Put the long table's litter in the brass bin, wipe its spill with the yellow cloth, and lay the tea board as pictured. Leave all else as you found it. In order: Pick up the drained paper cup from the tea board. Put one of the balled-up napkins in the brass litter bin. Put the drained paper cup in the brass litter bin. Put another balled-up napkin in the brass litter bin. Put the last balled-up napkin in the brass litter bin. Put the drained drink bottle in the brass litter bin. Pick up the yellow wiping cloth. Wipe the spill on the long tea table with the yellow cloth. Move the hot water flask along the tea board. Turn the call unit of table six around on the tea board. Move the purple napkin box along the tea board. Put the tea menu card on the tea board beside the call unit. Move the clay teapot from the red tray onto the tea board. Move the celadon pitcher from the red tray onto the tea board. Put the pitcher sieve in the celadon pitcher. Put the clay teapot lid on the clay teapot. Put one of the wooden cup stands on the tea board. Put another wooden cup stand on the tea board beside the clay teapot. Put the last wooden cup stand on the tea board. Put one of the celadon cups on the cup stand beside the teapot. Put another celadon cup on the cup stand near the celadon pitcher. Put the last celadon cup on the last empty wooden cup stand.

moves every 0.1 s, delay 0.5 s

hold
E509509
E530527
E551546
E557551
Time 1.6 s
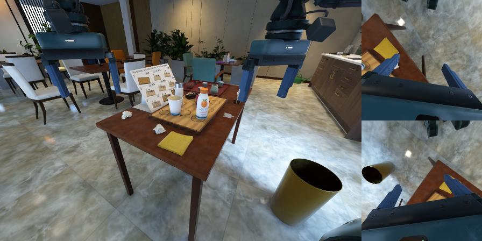C532 R554537330500600501402500478110e601495272 L445533332500600500403500477110e415492264 E486530

E542537
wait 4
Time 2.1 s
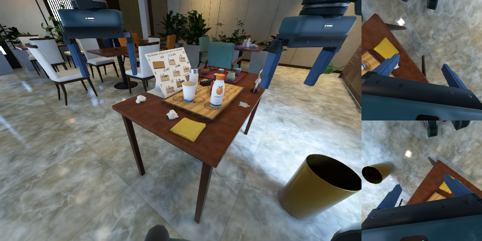C541 R571533320500600501400500495110e608491255 L463529340500600499400500494110e423489278 E496539

hold
hold
R500499500
R500495500e500495500 L500495500e500495500
R500488500e500488500 L500488500e500488500
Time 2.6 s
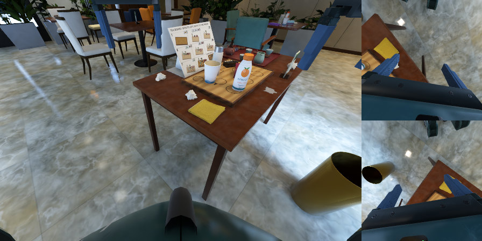C545 R578531314500600501400500503110e610489247 L473528343500600499400500502110e427487285 E500543

R500484500e500483500 L500483500e500483500
R500486500e500485500 L500486500e500485500
R500493500e500492500 L500493500e500492500
hold
hold
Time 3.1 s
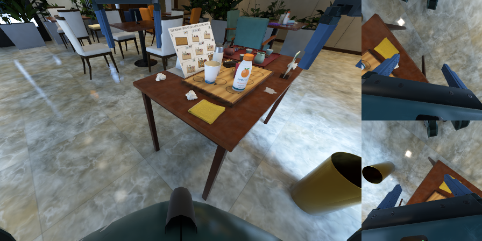C545 R578531314500600501400500503110e610489247 L473528343500600499400500502110e427487285 E500543

hold
hold
B502501500
B508504500
B518510500
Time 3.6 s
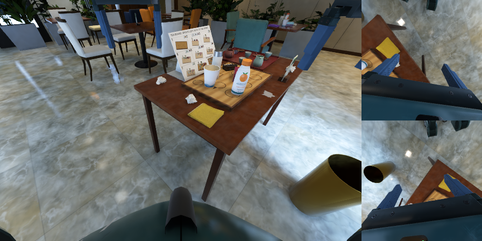C545 R578531314500600501400500503110e610489247 L473528343500600499400500502110e427487285 E500543

B528515500
B537520500
B545524501
B551527501
B555529500
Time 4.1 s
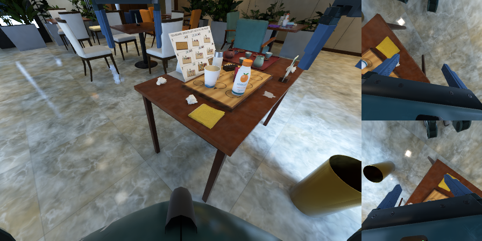C545 R578531314500600501400500503110e609489247 L473527343500600500400500502110e427487285 E500543

B557530500
B558531500
B557531500
B554529500
B549526501
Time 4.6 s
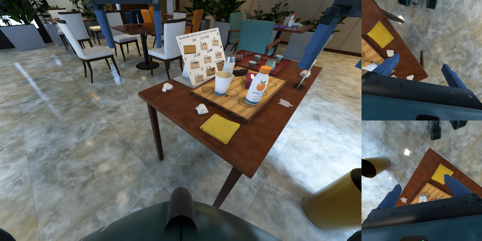C545 R578531314500600501400500503110e610489247 L473528343500600499400500502110e427487285 E500543

B543523501
B535519500
B526514500
B517509500
B508504500
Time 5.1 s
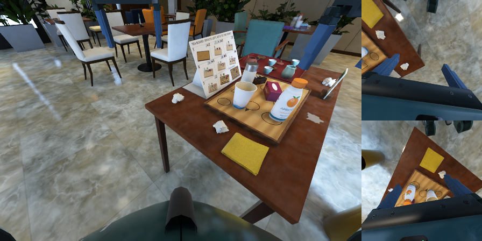C545 R578531314500600500400500503110e610489247 L473528343500600499400500502110e427487285 E500543

B509503493
B520507480
B535512467
B546516457
B551517453
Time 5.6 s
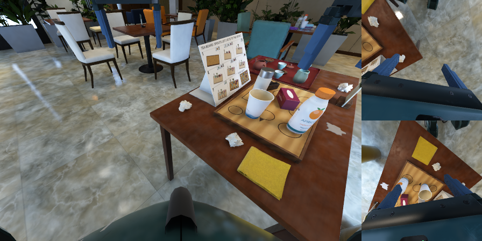C545 R578531314500600500400500503110e610489246 L473528343501600499400501502110e427487284 E500543

B548516455
B539513463
B526509475
B511504490
hold
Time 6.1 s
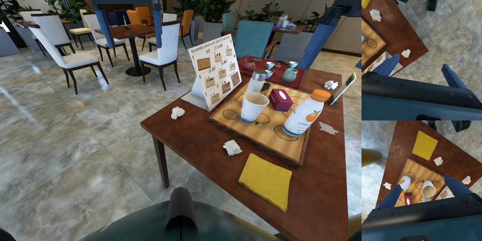C545 R578531314500600501400500503110e610489246 L473528343500600499400500502110e427487285 E500543

hold
hold
hold
hold
hold
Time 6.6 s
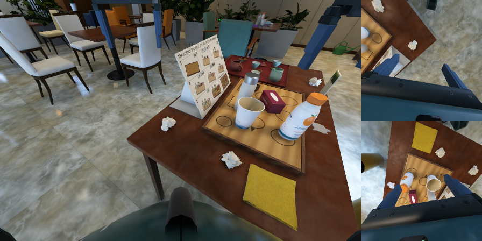C545 R578531314500600501400500503110e610489247 L473528343500600499400500502110e427487285 E500543

R496514514500501500500 L499516494
R492527527e497508527 L499532489
R490532532500502499500e496511533 L498538488
R491532532500502500500e496514533 L499536488
R490532531500502500500e496517533 L499529489
